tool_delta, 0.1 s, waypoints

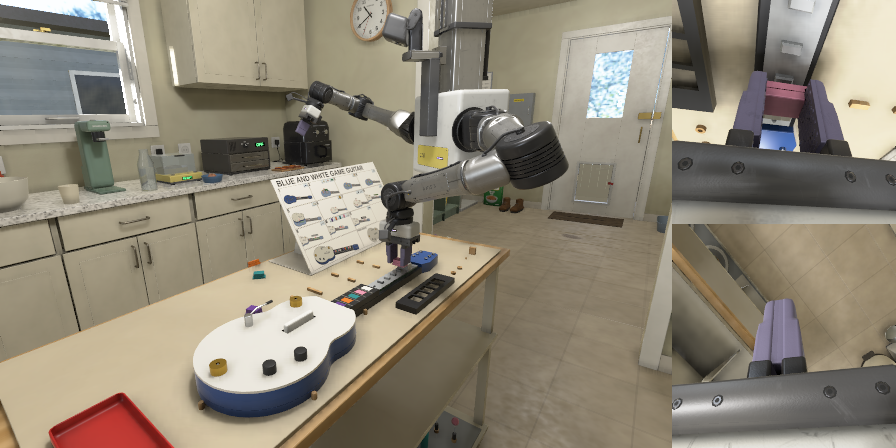R -143 38 1532, -50 85 -15, -34 -4 94, 0. L 158 362 924, 0 100 0, -76 0 65, 29. Base. Camera 436, -1 27 96, 100 3 0

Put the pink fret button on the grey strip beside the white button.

R500500501 L500500502500500499471 B500500500
